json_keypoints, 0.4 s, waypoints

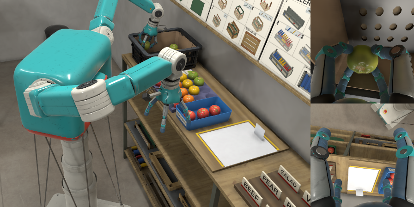R 449 -177 285, 0 0 -100, 0 100 0, 126, tips 0 -73 123, 72 0 123, 0 72 123, -72 0 123. L 149 705 110, -25 0 -97, 95 -19 -25, 48, tips 0 29 122, 30 0 123, 0 -32 123, -32 0 123. Base. Camera 605 -1138 1011, -17 80 -57, 97 23 4
{"right": {"points": [449.4, -177.3, 404.9, 449.1, -250.3, 284.9, 449.1, -104.2, 284.9], "thumb": [0.0, -72.6, 123.2], "index": [72.4, 0.0, 123.3], "middle": [0.0, 72.4, 123.3], "ring": [-72.4, 0.0, 123.3]}, "left": {"points": [179.8, 704.8, 225.6, 181.6, 698.7, 101.1, 117.3, 711.5, 118.0], "thumb": [0.0, 29.3, 122.4], "index": [29.6, 0.0, 122.6], "middle": [0.0, -31.8, 122.6], "ring": [-31.6, 0.0, 122.8]}, "base": [0.0, 0.0, 0.000]}

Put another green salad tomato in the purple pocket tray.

{"right": {"points": [449.3, -177.4, 404.9, 449.1, -250.4, 284.9, 449.1, -104.3, 284.9], "middle": [0.0, 72.3, 123.3]}, "left": {"points": [227.8, 669.5, 300.2, 224.9, 663.4, 177.5, 177.6, 684.0, 189.0], "thumb": [0.0, 21.9, 119.9], "index": [17.3, 0.0, 118.9], "middle": [0.0, -19.5, 118.9], "ring": [-18.4, 0.0, 119.0]}}
